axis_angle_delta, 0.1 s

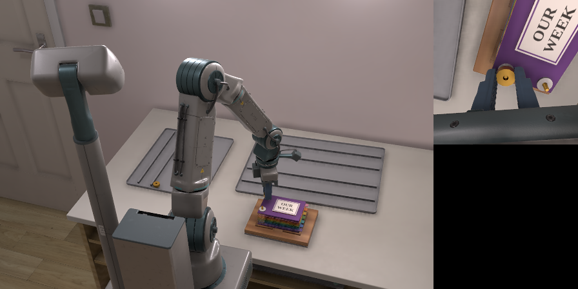R 406 -115 95, 0 1 -100, -92 -38 0, 21. Base. Camera -898 -452 1285, 75 28 -59, 31 -95 -6

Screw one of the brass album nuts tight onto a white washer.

position: 0.1 0.1 -0.1; rotation: -0.01 0.02 -1.00 31.1; gripper: 0.9
base: 0.0 0.0 0.0
